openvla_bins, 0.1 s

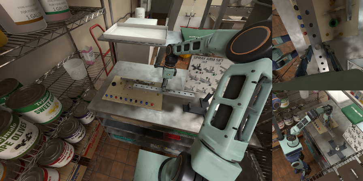R 196 -10 736, -4 76 65, 22 -63 75, 44. Base. Camera 678, 0 -66 -75

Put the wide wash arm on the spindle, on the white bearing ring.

145 128 122 130 129 129 62 128 128 128
